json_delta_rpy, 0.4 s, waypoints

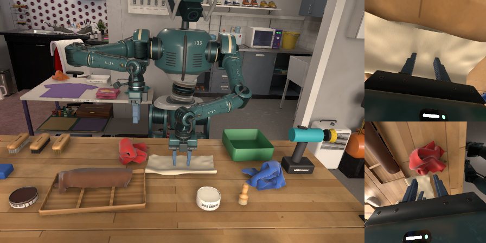R 408 -197 164, 18 0 -98, -98 0 -18, 40. L 495 -5 14, 0 0 -100, -2 100 0, 45. Base. Camera 1352 -60 604, -90 5 -43, 3 100 6

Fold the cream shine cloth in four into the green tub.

{"left": {"position": {"x": 0.0, "y": 0.0, "z": -3.0}, "rotation": {"roll": -0.1, "pitch": 0.1, "yaw": 0.0}, "grip": 0.33}, "base": {"forward": 0.0, "left": -0.3, "turn_left": 0.0}}
